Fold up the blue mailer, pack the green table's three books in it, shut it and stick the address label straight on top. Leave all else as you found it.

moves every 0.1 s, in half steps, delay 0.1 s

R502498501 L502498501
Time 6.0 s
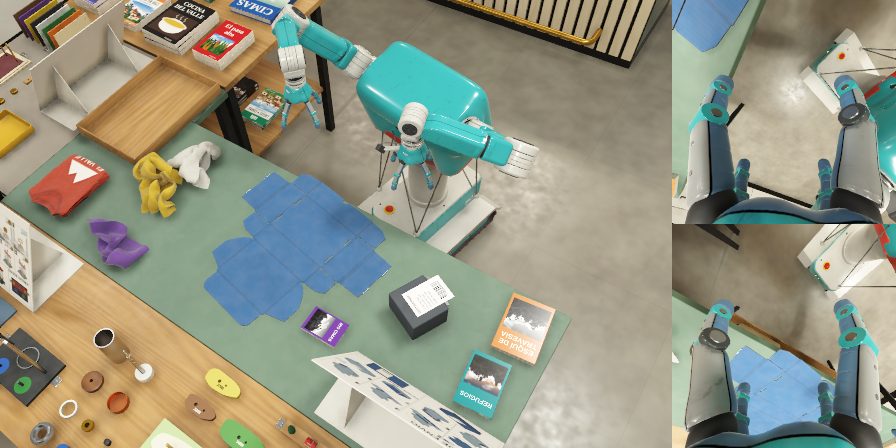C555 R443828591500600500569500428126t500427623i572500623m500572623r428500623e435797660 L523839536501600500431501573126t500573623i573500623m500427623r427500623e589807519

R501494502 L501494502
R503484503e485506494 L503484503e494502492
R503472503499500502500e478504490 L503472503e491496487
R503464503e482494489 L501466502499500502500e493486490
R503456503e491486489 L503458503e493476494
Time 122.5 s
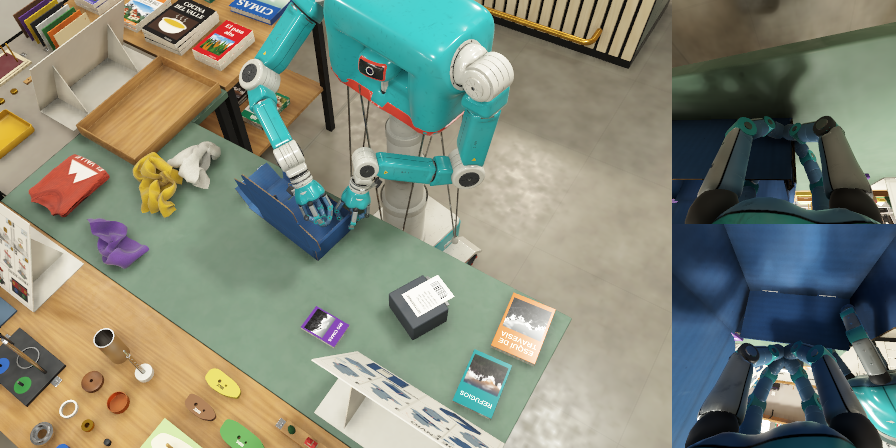C555 R460845500539576447592464516002t500492622i507500622m500508622r493500621e415796597 L477863514474594478597525496015t500506616i507500616m500478621r478500621e560831532

Rt500503501i497500501m500497501r503500501
Rt500505499i495500500m500494499r505500500
Rt500506497i494500497m500493496r506500497
Rt500507497i492500496m500491496r507500496
Ri492500495m500491495r508500495
Ri492500496r507500496
Lt500498498i488500492m500524486r525500486
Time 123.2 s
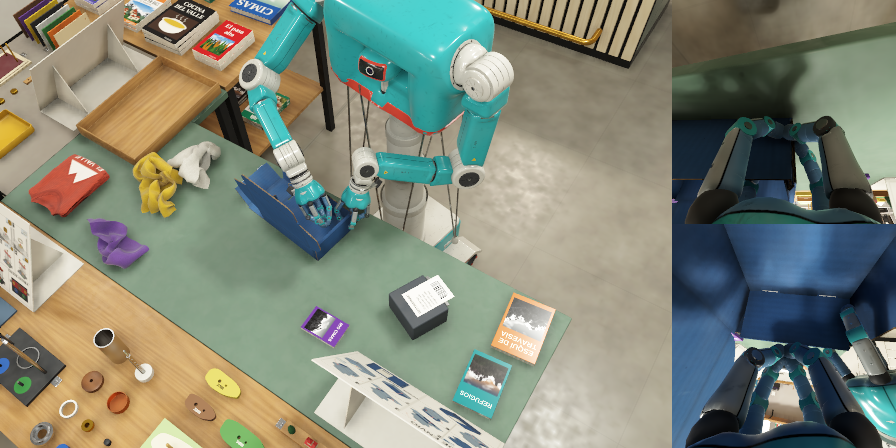C555 R460845500539576447592464516000t500493624i507500624m500507624r493500624e415796597 L477863514474594478597525496016t500507616i507500616m500478621r478500621e560831532

Lt500501501i493500496m500519491r519500490
Lt500504502i496500498m500515493r515500493
Lt500505503i499500500m500512495r512500495
Ri493500496m500492496 Lt500506503i501500501m500510496r510500496
Lt500505502i503500501m500508496r509500496
Li504500502m500507498r508500497
Lt500503501m500506498r507500497
R505498497 Li503500502m500505498r506500497
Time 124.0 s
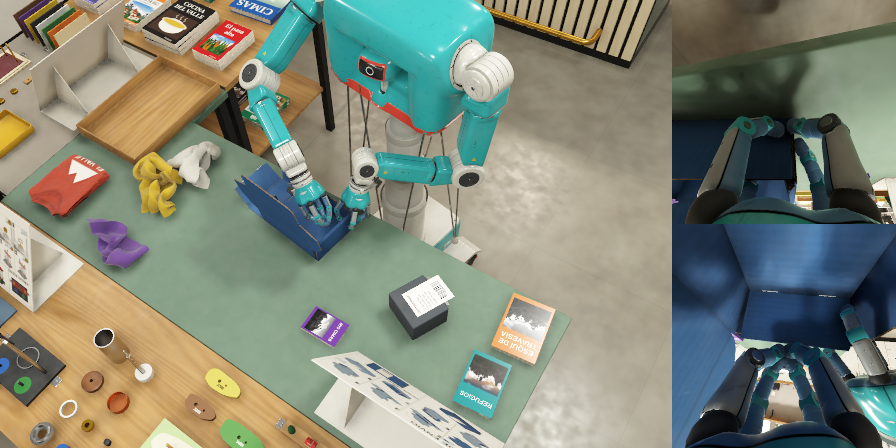C555 R460845500539576447592464516000t500493624i507500624m500507624r493500624e415796597 L477863514474594478597525496022t500514619i509500617m500478621r477500622e560831532

R511502489500498500500 Lt500502501m500505498r506500498
R517506482500496500500r506500497 Li502500501
R517512482500496500500t500505497 Lm500504499r506500498
R511516489
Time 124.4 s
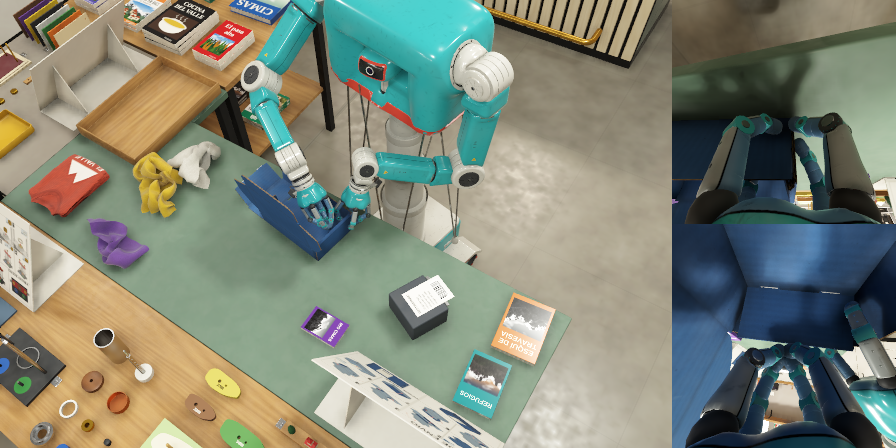C555 R462846498539576448592464518000t500493624i507500624m500507624r493500624e417796594 L477863514474594478597525496025t500516620i512500619m500478621r477500622e560831532

R505518497m500493496
R499520502t500507496i491500495m500490494r509500495
R496526505t500516490i479500486m500477484r522500485 L500500500
R496532507t500523483i469500474m500467472r532500473
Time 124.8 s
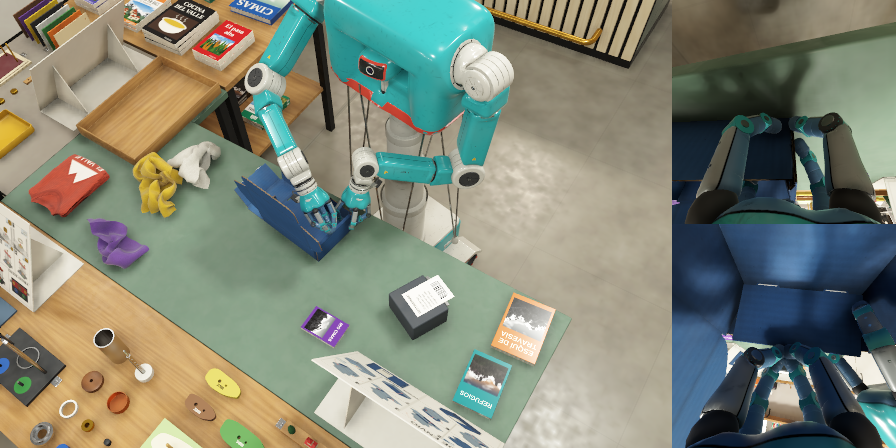C555 R463848496540575447591464519000t500494624i506500623m500507624r493500624e420797592 L477863514474594477597525496026t500516620i513500619m500477622r477500622e560831532

R495538509t500524482i467500472m500466470r533500471
R497540510
R497540510t500523483m500466471
hold
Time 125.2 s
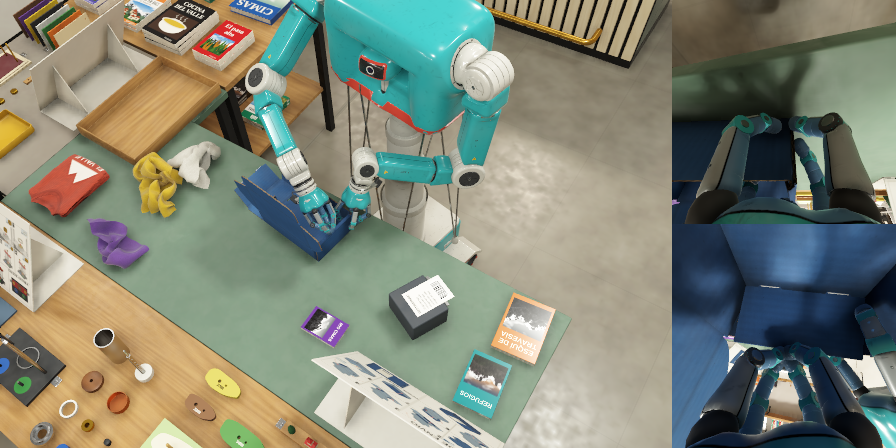C555 R463848496540574446591464520000t500496622i505500622m500505623r494500623e420797593 L477863514474594477597525496025t500516620i513500619m500477621r477500622e560831532

R497540510508500502500 Li501500500r505500498
hold
hold
hold
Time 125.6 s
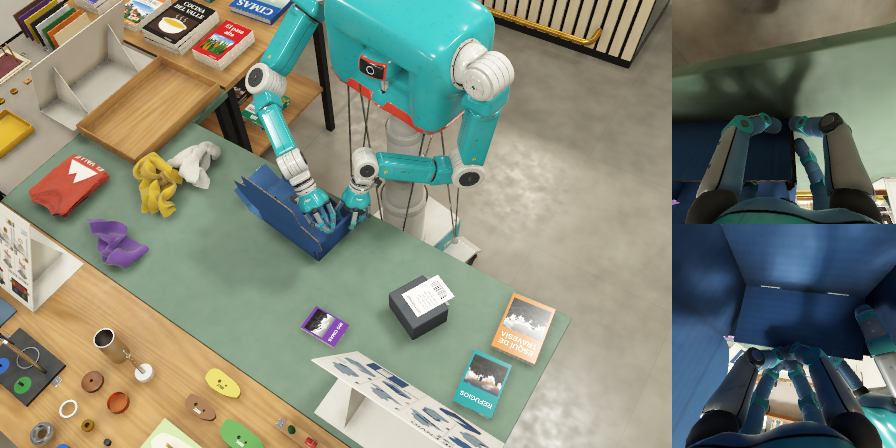C555 R463848496541574446591464520000t500496622i505500622m500505623r494500623e420797593 L477863514475594477597525496025t500516620i514500619m500478621r477500622e560831532

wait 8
R500536508 L501498498t500498499i497500499m500507497r509500497
R500534508 L501498496t500491496i487500493m500518492r519500491
R500530508 L501498496500498500500t500484491i478500485m500527484r528500483
R500528508 L501498496500496500500t500489493i484500489m500523486r524500486
R500524506 L503498497500496500500t500495496i487500491m500521487
R500522506 L504498495t500498498r522500487
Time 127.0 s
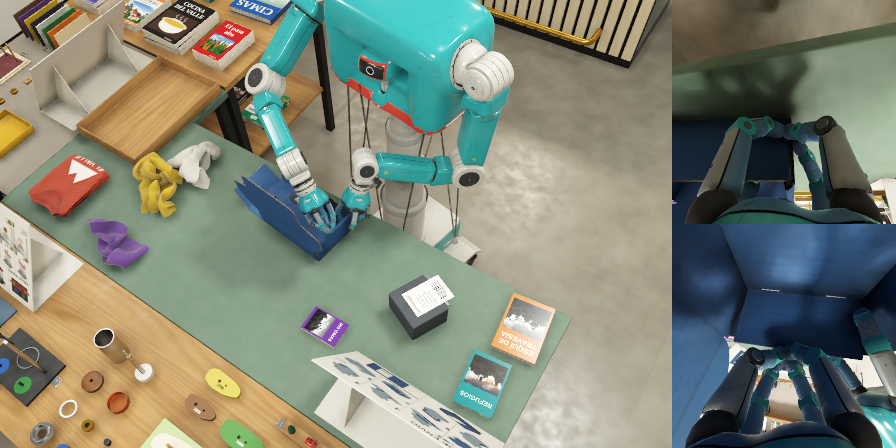C555 R463848496540574446591464520000t500496622i505500622m500505623r494500623e419797593 L477863514475594477597525497011t500507616i508500617m500482620r480500620e560831532

L504498493500498500500t500496498i486500491m500521487r524500486
R500520506 L505498491500496500500t500495497i484500489m500523485r525500484
L503498490
L503498490498496499500r524500485
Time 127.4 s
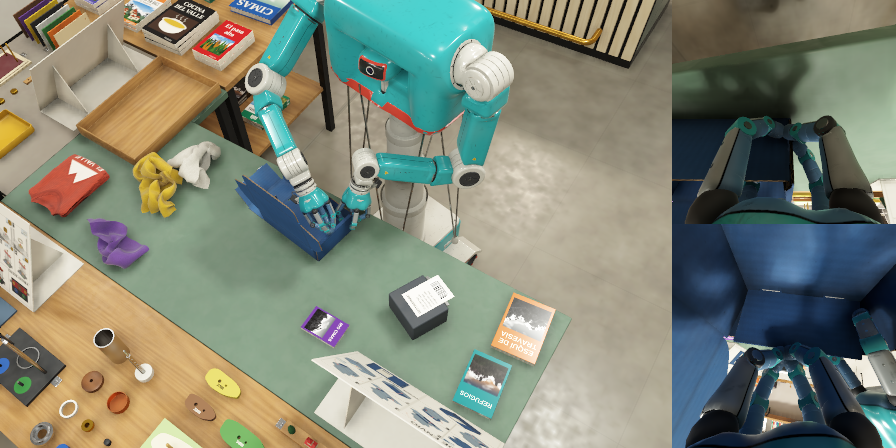C555 R463848496540575447591464519000t500496622i505500622m500505623r494500623e420797593 L477864514475594477597525499011t500506615i508500616m500482620r481500620e560831532

hold
R500518508m500466470
hold
hold
R500516506
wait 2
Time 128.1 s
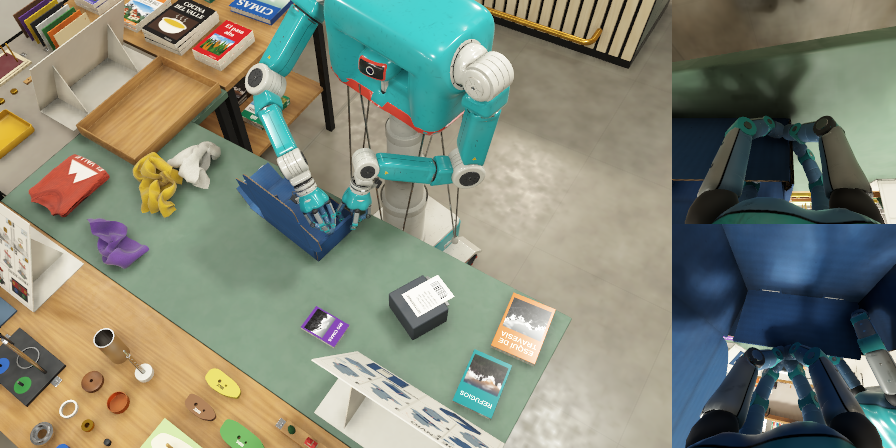C555 R463848496540575447591464519000t500496623i505500622m500505623r494500623e420797593 L478864513476594477597525500011t500506615i508500616m500482620r481500620e560831532

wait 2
R500514506
R500512506
R500510506
hold
R501502502
Rt500524482
R501500502r533500472
R501498502
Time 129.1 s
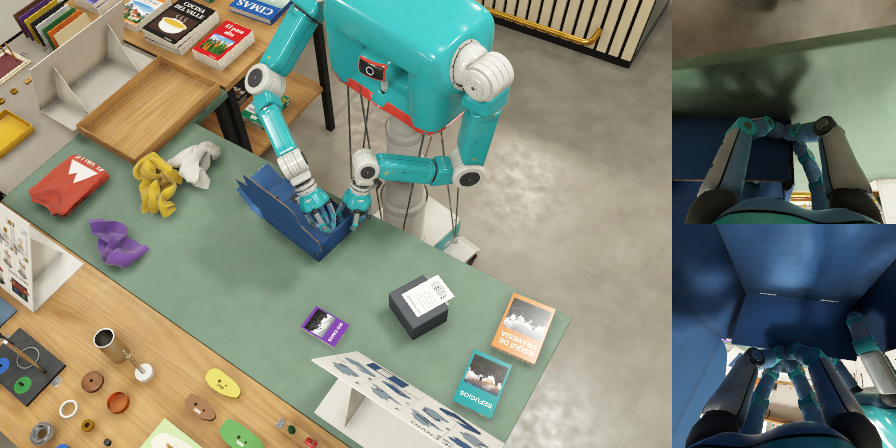C555 R463849496540576448592464519000t500495623i505500622m500505624r494500623e420797593 L478864513476594477597525500010t500506615i508500616m500483620r481500620e560831532

Li485500489
R500496500
Rt500519487i473500480m500473479r526500480
R500494500t500513492i483500489m500482487r517500488
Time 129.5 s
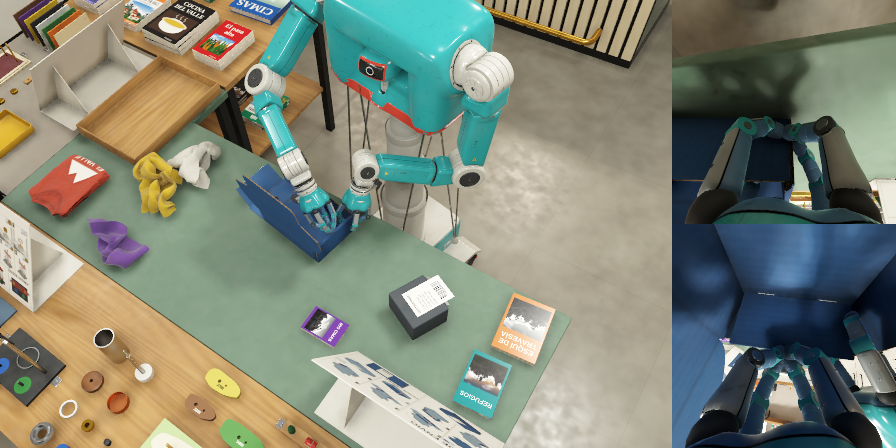C555 R463849496540576448592464519000t500495623i505500623m500505624r494500623e419797593 L478864512476594476597525500010t500506615i508500616m500483620r481500620e560831532

Rt500505497i492500496m500492495r507500496
R501494502t500503498i495500498m500494497r504500498
R501494502i495500497m500494496r505500497
R500494500i495500497r505500497
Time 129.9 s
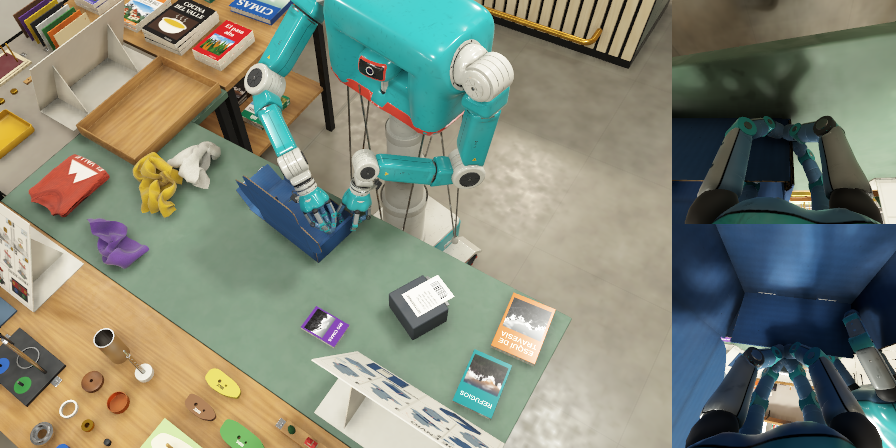C555 R463848496540576448592464519000t500494624i507500624m500507624r493500624e419796593 L477864512476594476597525500010t500506615i508500616m500483620r481500620e560831532

Lt500498499i488500492m500519488r521500488
Lt500502501i493500496m500513493r515500492
Rt500504497
Lt500501500i492500495m500515492r517500491
Rm500494497 Lt500498499i490500494m500517491r518500490
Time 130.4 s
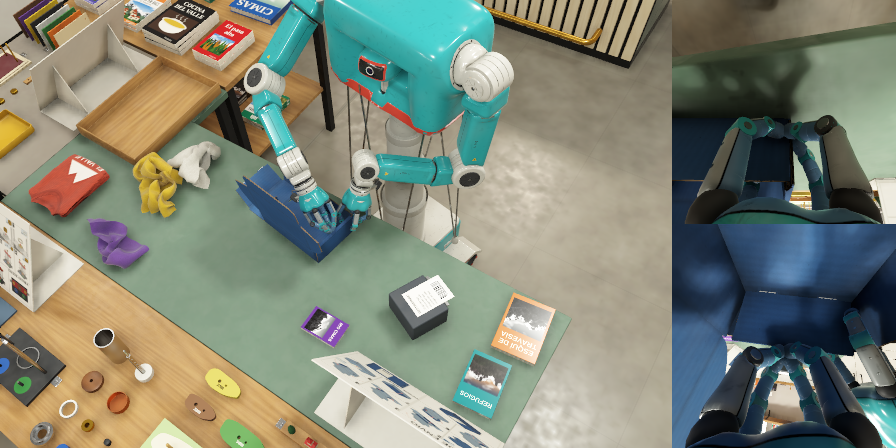C555 R463847496540576448592464519001t500493623i507500623m500507624r492500623e419796592 L477864512476594476597525500013t500508616i508500616m500482620r481500620e560831532

Ri495500497 Lt500495497i487500491m500520488r521500487
Li486500490m500521486r523500486
Lt500495496i485500489m500522485r524500485
hold
Lt500496497m500522486
hold
Rt500504498
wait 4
Ri496500498 L501496502
hold
L501496502
hold
hold
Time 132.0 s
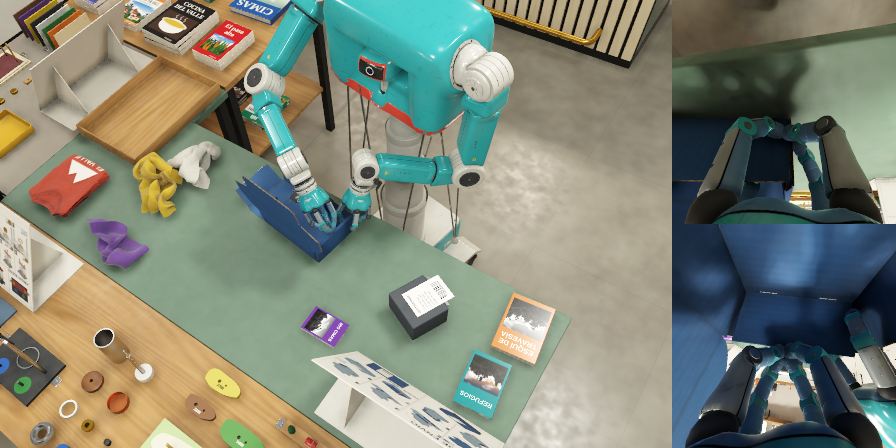C555 R463847496540576448592464519001t500493623i507500623m500507624r492500623e419796592 L478863513476594476597525501010t500506615i508500616m500483620r481500620e560831532

R504494495t500503498
R505494491
R505500491
R503506497
R502506501
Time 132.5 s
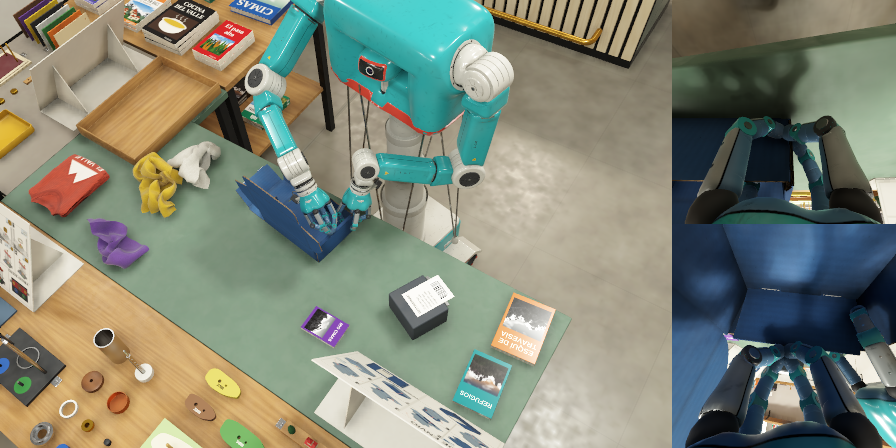C555 R463847495540576449592464518001t500493623i507500623m500507624r493500623e420796591 L478863513476594476597525501010t500506615i508500616m500483620r481500620e560831532

R500508500r505500497
R500510500
R499512502t500512493i485500490m500482488r517500489
R498514501t500520486i473500479m500471476r528500478
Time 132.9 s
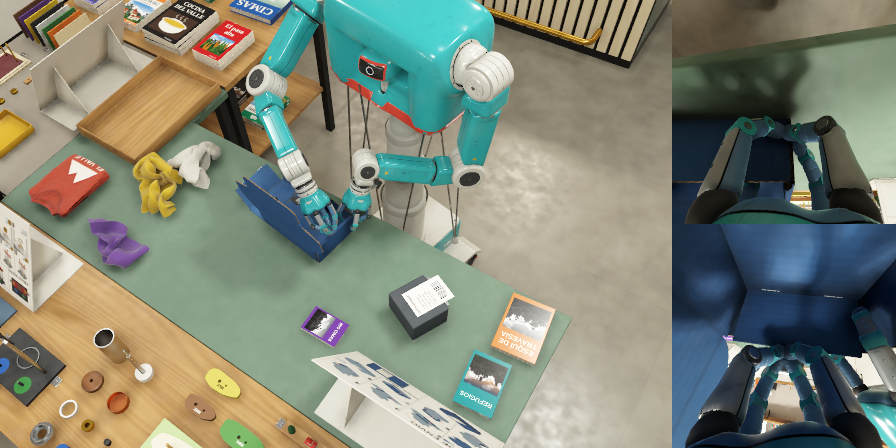C555 R464848495540576448592464519001t500493622i506500622m500507624r492500623e421796591 L478864512476594476597525501010t500506615i507500616m500483620r481500620e560831532

R499516504t500524482i469500473m500466470r532500471
R501518504t500523483i469500474m500467471r532500472
R501518504t500499502i501500502m500499501r501500501
R501520504t500500502i499500502m500498501r502500501
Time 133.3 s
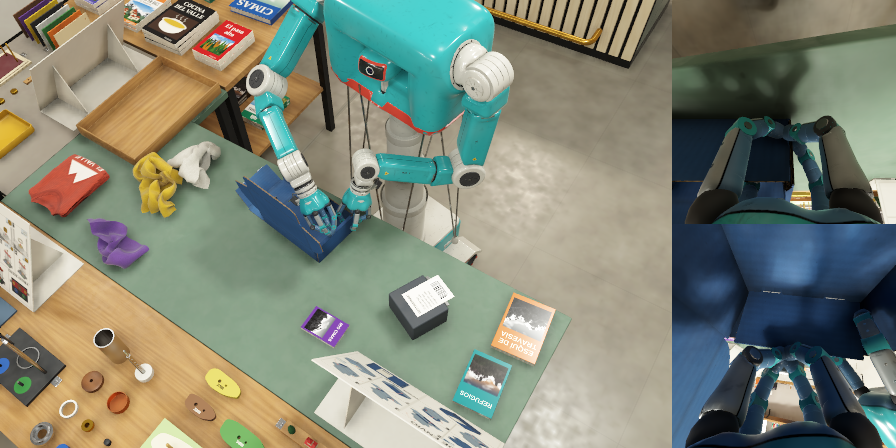C555 R463849494540575447592464519000t500496621i505500621m500505622r494500622e421797591 L478864512476594476597525501009t500506615i507500616m500483620r481500620e560831532

R500522506r503500501
R500526506t500501501
R500528506t500503498i495500497m500489494r510500494
R498530506t500513492i482500488m500475484r524500484
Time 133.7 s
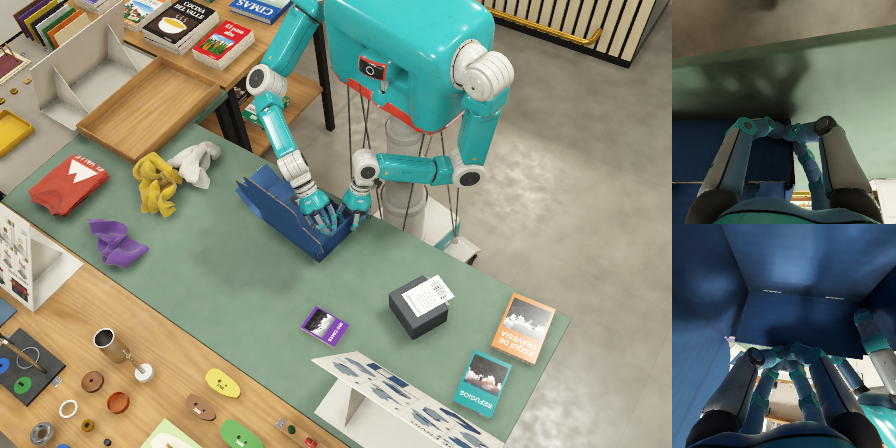C555 R463848494540575447591464519000t500496623i506500622m500508625r492500625e421797591 L478864512476594476597525501009t500506615i507500616m500484620r481500620e560831532

R498532506t500521485i471500477m500465471r534500472
R500532506t500522483i469500474m500464468r535500469
R500534508
R500536508
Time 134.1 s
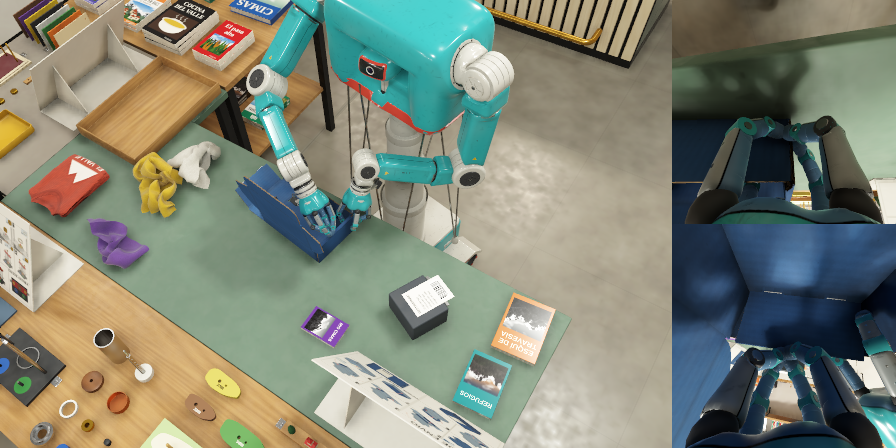C555 R463849494540574447591464519000t500497622i506500621m500505624r494500624e421797592 L478864513476594476597525501009t500506615i507500616m500484619r481500620e560831532

R500536508t500521484
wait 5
Lt500498499i488500492m500519488r522500487
Lt500505504i498500500m500509496r512500495
Lt500514507i511500505m500498502r500500501
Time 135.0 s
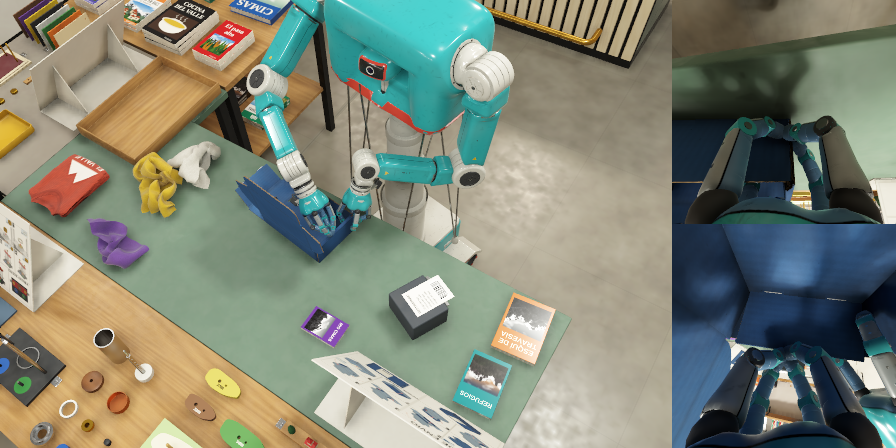C555 R463849494541574446591464520000t500497621i506500621m500505624r494500624e421797592 L478864513476594476597525501009t500506615i507500616m500484619r481500620e560831532

Lt500516508i516500507m500493504r496500503
Lt500513505m500492503r496500502
Lm500493502r496500501
Ri470500475m500466469r534500470 Lm500496501r497500501
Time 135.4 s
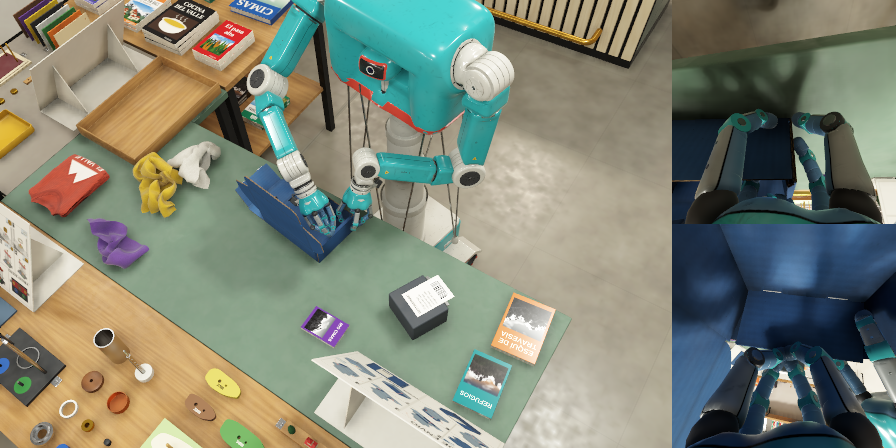C555 R463849494541574446591464519000t500497622i506500621m500505624r494500624e421797592 L478863513476594476597525500031t500522623i521500623m500478623r477500623e560831532

Rt500518488i474500482m500470476r529500477
Rt500514491i479500487m500475482r524500483 L498500493
Rt500510495i485500492m500481488r518500489 L497500489t500498500i498500500m500502500r503500500
Rt500505497i491500496m500487493r512500493 Lt500497499i495500498m500505498r506500498
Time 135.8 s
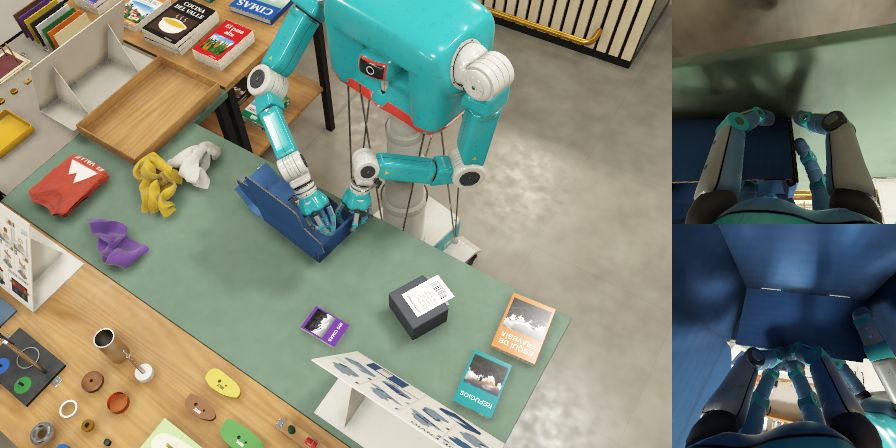C555 R463849494541574446591464519000t500496622i506500621m500506624r494500624e421797592 L477863512476594476597525500035t500523623i523500623m500475624r475500624e560831532

Rt500505498i492500497m500488494r511500494 L499498496t500493497i489500496m500511496r512500495
Lt500490496i485500493m500517493r516500493
Rt500506497 Lt500492497i489500495m500514494r513500494
Lt500494498i492500496m500512495r513500494
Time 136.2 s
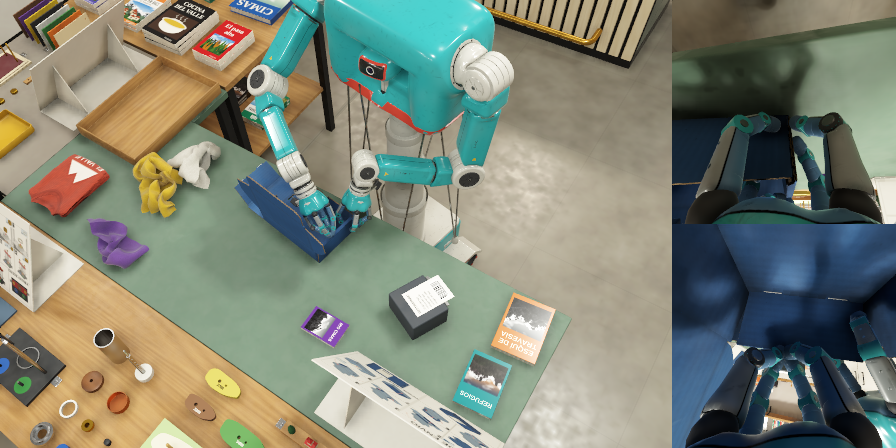C555 R463849494541574446591464519000t500495623i506500622m500506625r493500625e421797592 L477863511476594476597525501019t500515620i514500620m500483621r481500622e560831531

L500498500t500496498i489500495m500511495r515500493
Li490500495
Lt500499500i491500496m500510496r513500494
Lt500502501i493500497m500507497r511500495
Lt500496498i486500492m500515492r519500490
Lt500492495i480500487m500521487r525500485
Lt500488493i476500483m500525483r529500481
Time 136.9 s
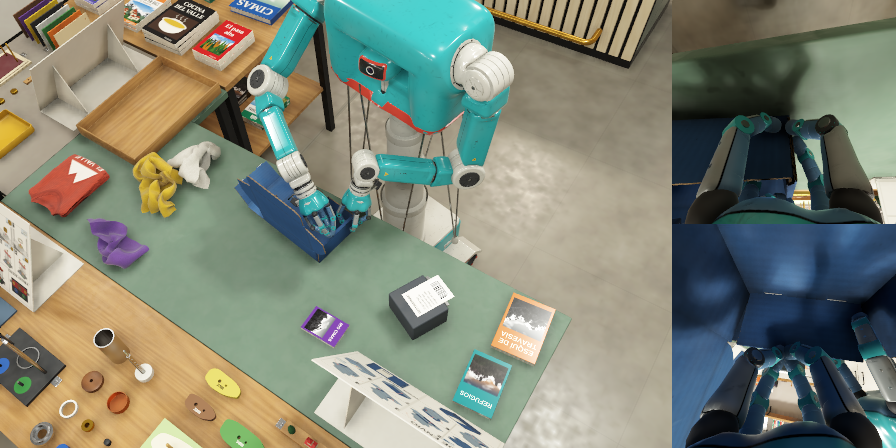C555 R463849494541574446591464519000t500495623i506500622m500506625r493500625e421797592 L477863512476594476597525500013t500511619i513500620m500485621r481500622e560831531

Lt500491494m500526482r529500480
Lm500525483
Li481500486
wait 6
Lt500495496i483500487m500523484r527500482
Lt500500499i489500493m500516490r520500488
Lt500498498i487500491m500519488r523500486
Lt500495497i484500488m500521485r526500483
Lt500493496i481500486m500524483r529500480
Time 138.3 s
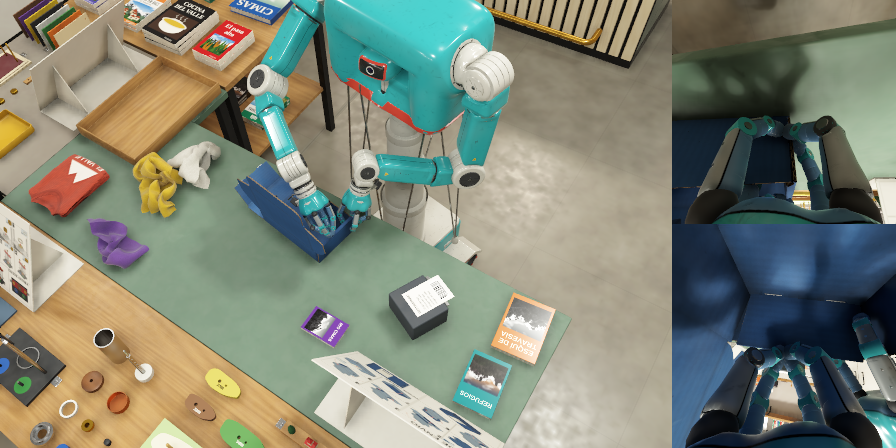C555 R463849494541574446591464519000t500495623i506500622m500506625r493500625e421797592 L477863512476594476597525500007t500507616i508500618m500486620r482500622e560831531

R502528509
R502520507
R505514505
R505508505
R507504504
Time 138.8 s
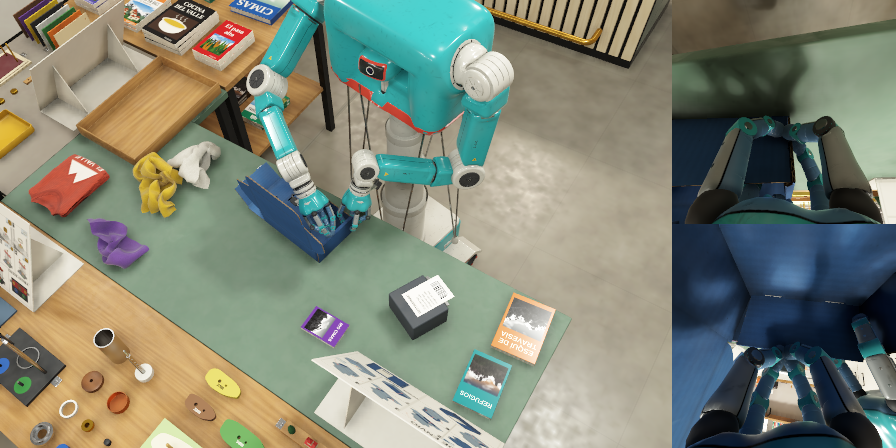C555 R462849494540575447591464519000t500494623i506500622m500506625r493500625e421797592 L477863512476594476597525501006t500506616i508500618m500487620r483500621e560831531

R507500504m500487493
R506498502
R504494501
R504492501t500508496i490500495m500486492r513500493
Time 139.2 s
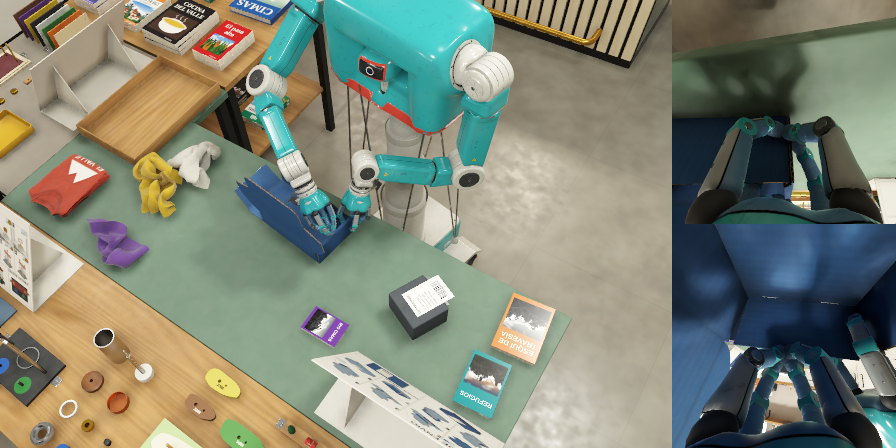C555 R463849495540576448592464518000t500494623i507500623m500506625r493500625e421797591 L477863511476594476597525501005t500506616i508500618m500487620r483500621e560831531

R502492501i488500494m500485491r515500492
R502494501t500509495i487500493m500483490r516500491
R502496501t500505498i494500497m500490495r509500495 Lr526500482
Rt500506497i492500496m500489494r511500494
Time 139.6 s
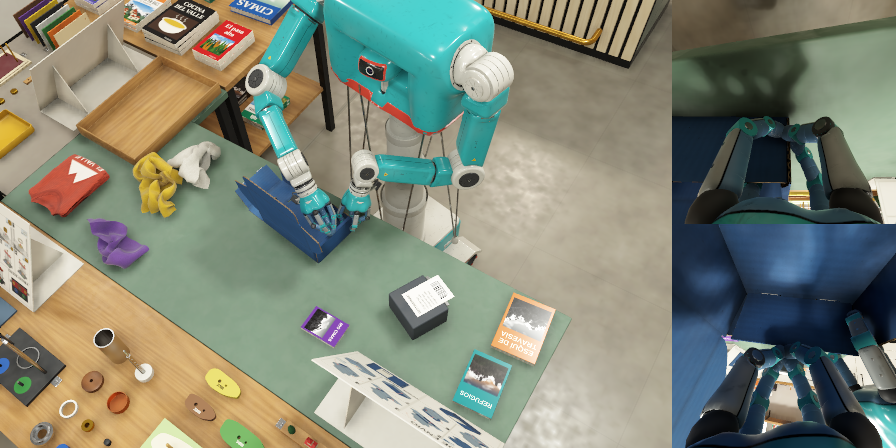C555 R463848495540576449592464518000t500495623i507500623m500506625r493500625e420796591 L477863511476594476597525501004t500505615i508500617m500488620r485500621e560831531

Rt500512492i483500489m500480486r520500487
Rt500513491i481500488m500478485r522500486
Rt500514491i480500487m500477484r523500485
Rt500514491i480500487m500477484r523500484
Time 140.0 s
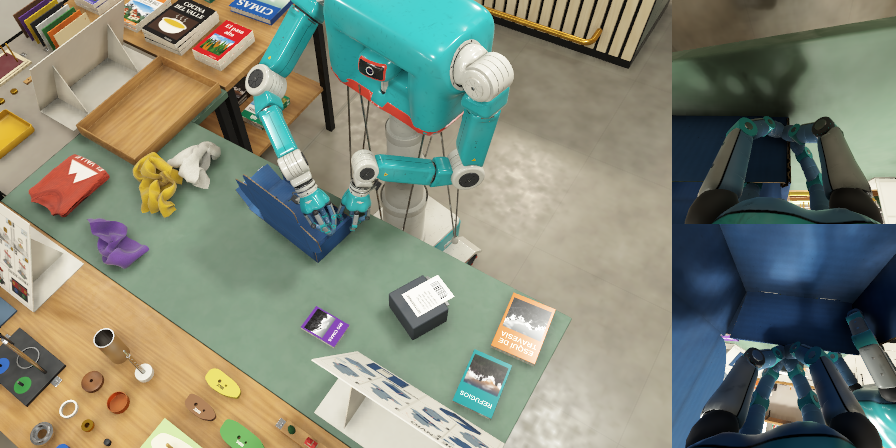C555 R463848495540576449592464519000t500495623i507500623m500506624r493500624e420796591 L477863511476594476597525501004t500505615i508500617m500488620r485500621e560831531

Rt500515491i479500486m500476483r524500483
Rt500516490i478500485m500474482r525500482
R499502502t500512493i483500490m500480487r519500488
R497508503t500504498i494500497m500491495r509500495
R497514503t500503498i496500498m500493496r507500496
R496520505t500505497i493500496m500489494r510500494
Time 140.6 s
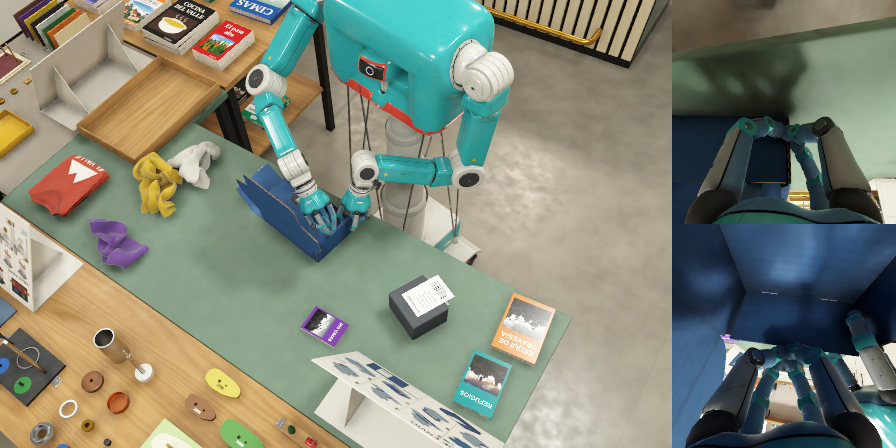C555 R463848495540575448591464519000t500495623i506500623m500506625r493500625e420796591 L477863511476594476597525501004t500505615i508500617m500488620r485500621e560831531

R495526505t500514491i481500487m500476483r524500484
R494530507t500520485i473500479m500468473r532500474
R493536509t500520485i472500478m500467472r533500473
R493540509t500521485i471500477m500467471r533500472
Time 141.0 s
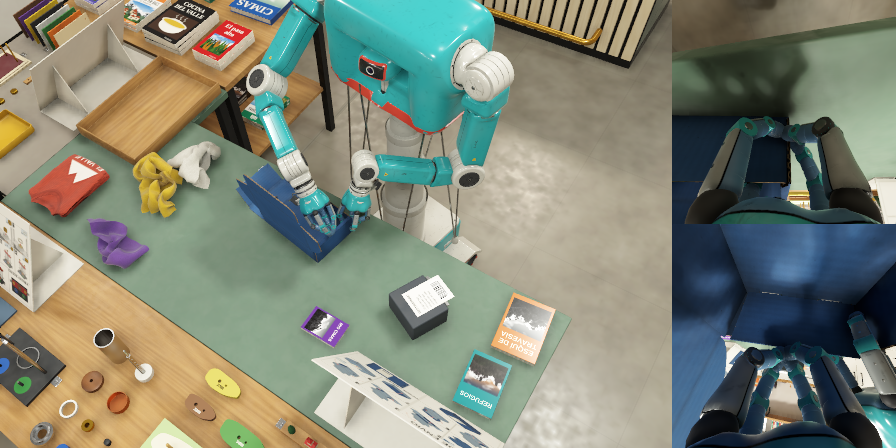C555 R463848495541574447591464520000t500496622i506500621m500505624r494500624e421797592 L477863511476594476597525501004t500505615i508500617m500488620r485500621e560830531

R493540510i470500476m500466470r534500471
Rt500522484m500465469r534500470
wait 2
Lt500497498i489500493m500515491r517500490
Lt500499500i498500499m500503499r503500499
Lt500501500i501500500m500499500r499500500
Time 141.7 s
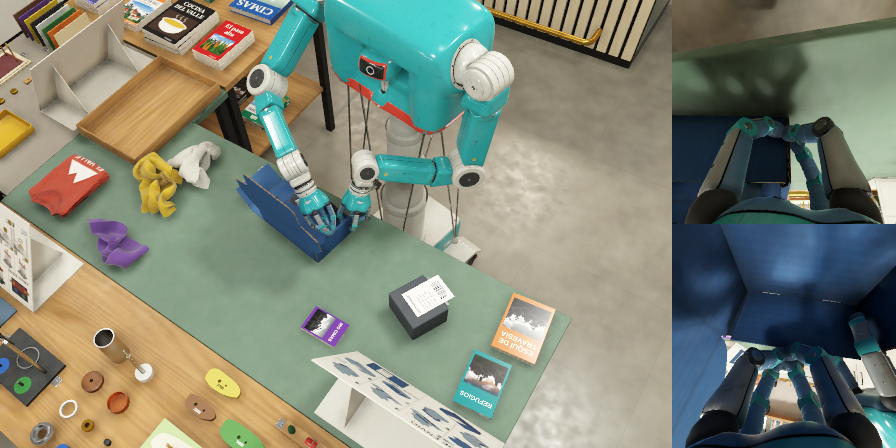C555 R463849495541574446591464520000t500497622i505500621m500505624r494500624e421797592 L477863511476594476597525501004t500505615i508500617m500487620r485500621e560830531

Lt500503500i503500500m500498500r497500500
Lt500504500i504500500m500497500r497500500
Lt500508502i508500501m500493500r494500500
Lt500517505i516500504m500486502r485500501
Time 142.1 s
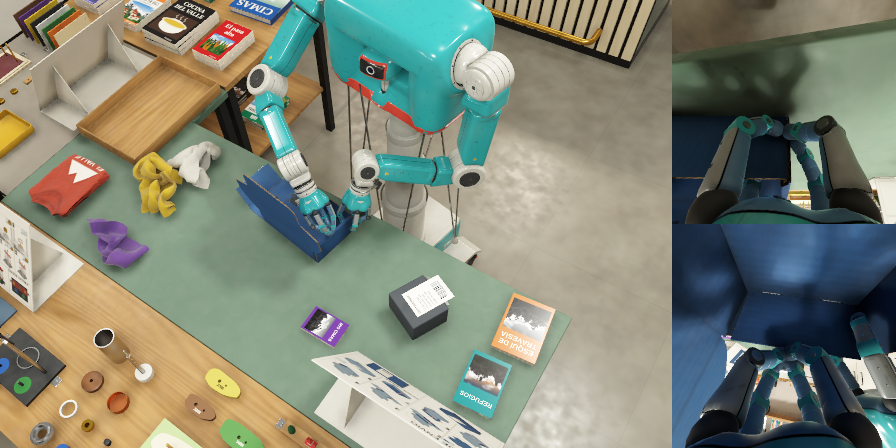C555 R463849495541574446591464520000t500497622i505500621m500505624r494500624e421797592 L477863512476594476597525500009t500508616i510500618m500485620r482500621e560831531

Lt500519506i517500504m500486502r487500501
Lt500516505i515500504m500489502r491500501
Lt500510503r496500501
Lm500496501
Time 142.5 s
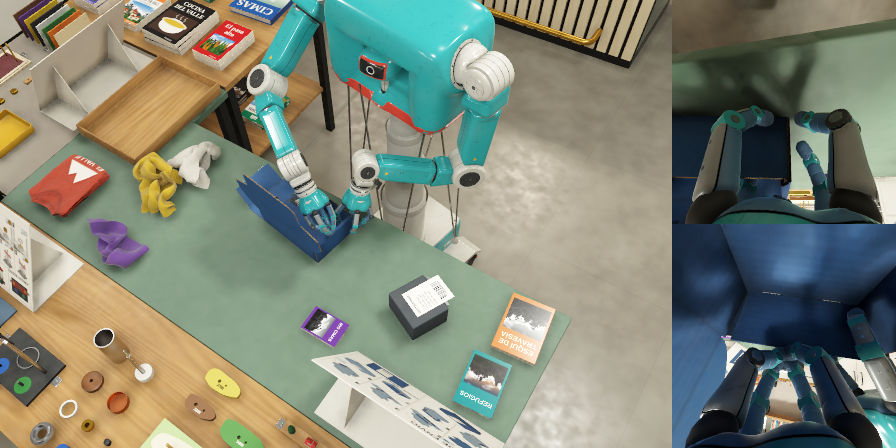C555 R463849495541574446591464520000t500497622i505500621m500505624r494500624e421797592 L477863512476594476597525500041t500526621i526500622m500472622r470500622e560831531

Li503500501
hold
Lt500501500
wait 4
L497500495
hold
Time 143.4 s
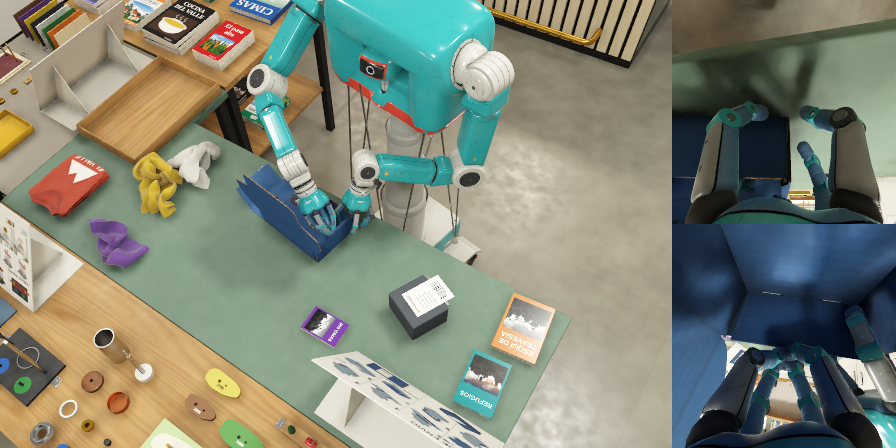C555 R463849495541574446591464520000t500497622i505500621m500505624r494500624e421797592 L477863512476594476597525500050t500532623i531500623m500468623r468500623e560831531

hold
L499500498
hold
Lt500498500i498500500m500502500r502500500
L497500497t500497500i495500499m500505499r505500499
L497500495t500499500i498500500m500502500r501500500
L497498495t500498500i496500499m500504499r504500499
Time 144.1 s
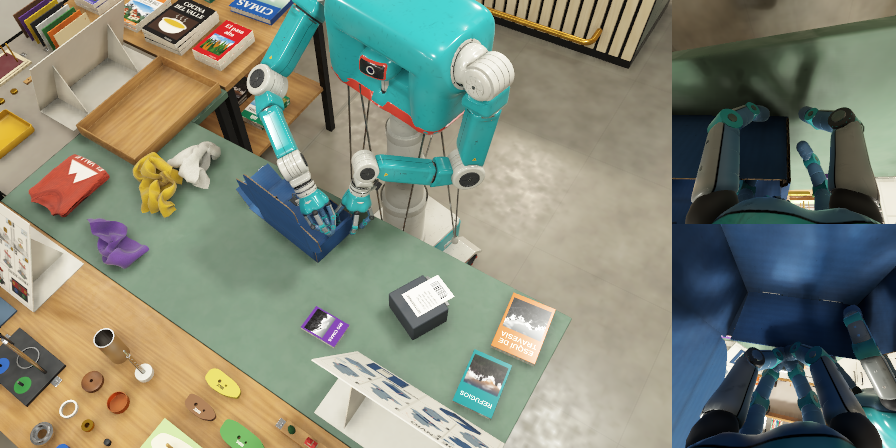C555 R463849495541574446591464520000t500497622i505500621m500505624r494500624e421797592 L477863511476594476597525500046t500530623i529500623m500471623r471500623e560830531

L497498495t500492497i488500496m500512496r512500496
L495500495t500496500i497500500m500504500r504500500
L495500495t500493498i490500497m500510497r509500497
L497498495t500503502i503500502m500497502r497500502
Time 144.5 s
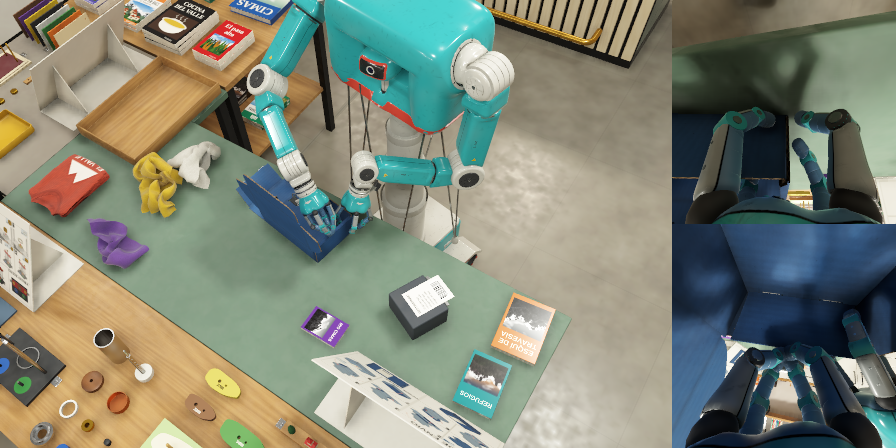C555 R463849495541574446591464520000t500497622i505500621m500505624r494500624e421797592 L477863510476594476597525500034t500524622i522500621m500478621r477500621e559830531

Lt500498500i496500500m500503500r503500500
Lt500502501i505500502m500495502r496500502
Li502500501m500498501
Lt500496499i495500499m500505499r505500499
Lt500501500i500500501m500500501r500500501
Lt500495498i491500497m500508497r508500497
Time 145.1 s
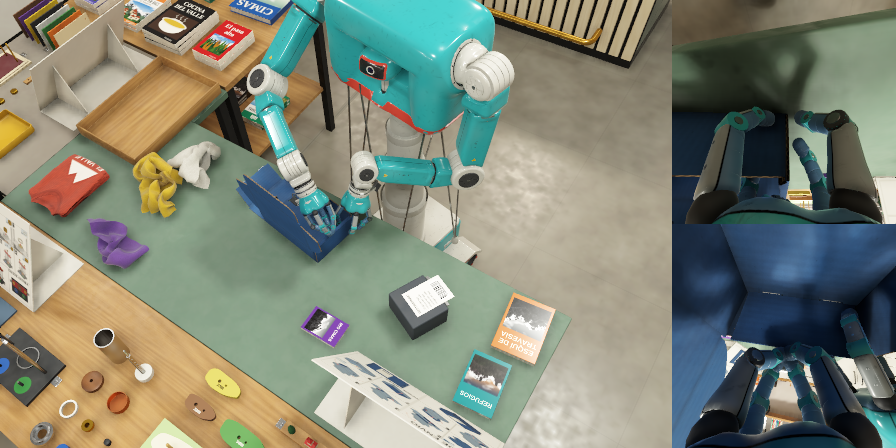C555 R463849495541574446591464520000t500497622i505500621m500505624r494500624e421797592 L477863510476594476597525500031t500523622i521500622m500479622r478500622e559830530

Lt500501501i501500501m500499501r499500501
Lt500496499i493500497m500507497r506500498
L499500498t500492497i487500494m500512495r511500495
Lt500485493i478500488m500521489r520500489
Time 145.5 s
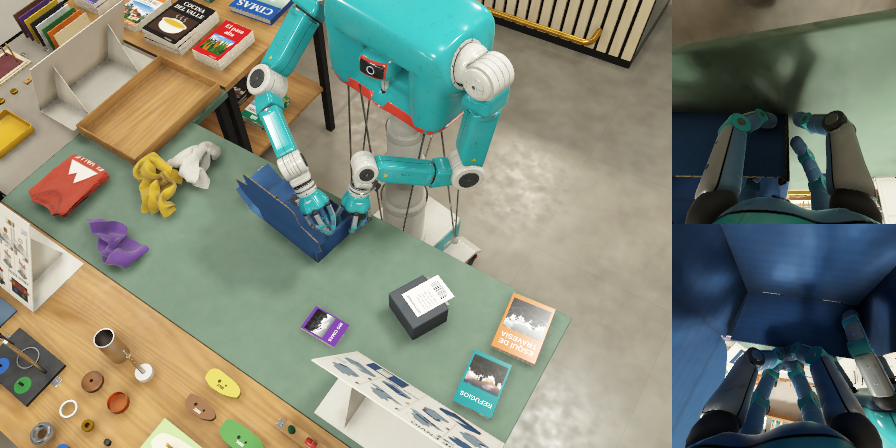C555 R463849495541574446591464520000t500497622i505500621m500505624r494500624e421797592 L477863510476594476597525500026t500521622i519500622m500482621r482500621e559830531

Lm500518490r518500490
Lt500494497i483500490m500514492r513500493
Lt500494497i479500486m500520487r520500488
Li479500486r520500487
R495538509 Lt500493496i477500484m500523485r522500485
R495532509 Lt500493496i477500484m500523484r523500485
R496526507
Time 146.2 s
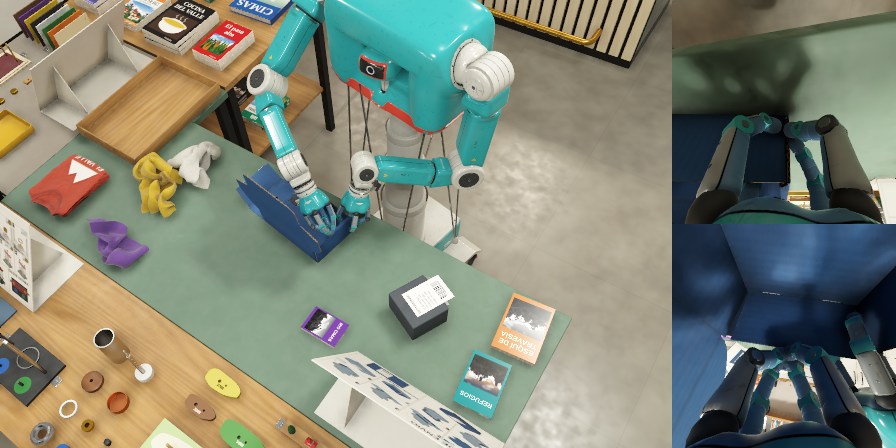C555 R463849495541574446591464520000t500497622i505500621m500505624r494500624e421797592 L477863511476594476597525500009t500509617i513500620m500487620r486500620e559830531

R498518508i469500475 Lr523500484
R498514508
R498512506
R498510506t500522483
